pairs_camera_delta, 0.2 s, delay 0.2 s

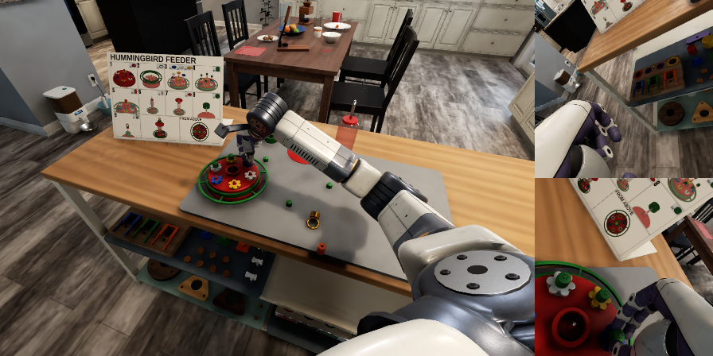R -58 -60 743, 0 72 69, -42 -63 66, 8, tips 15 36 124, 24 60 125, 6 58 125, -10 41 57, -21 40 52. L -503 293 374, -1 66 75, 14 74 -65, 23, tips 17 -20 106, 16 -73 108, 6 -44 74, -10 -40 66, -21 -39 59. Base. Head -33 44. Camera 547, 0 -72 -69

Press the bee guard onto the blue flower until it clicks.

R: position x=+0 y=-4 z=-4 rotation rx=+0.1 ry=+0.1 rz=+0.1 grip=-8 thumb thumb_x=+1 thumb_y=+13 thumb_z=-5 index index_x=-2 index_y=-7 index_z=-3 middle middle_x=+0 middle_y=-7 middle_z=-3 ring ring_x=+0 ring_y=+2 ring_z=-1 little little_x=+0 little_y=+1 little_z=+0 | L: position x=+0 y=+0 z=+0 grip=+1 thumb thumb_x=+0 thumb_y=+0 thumb_z=+0 index index_x=+0 index_y=+0 index_z=+0 middle middle_x=+0 middle_y=+0 middle_z=+0 little little_x=+0 little_y=+0 little_z=+0 | base forward=+0 left=+0 turn_left=+0.0
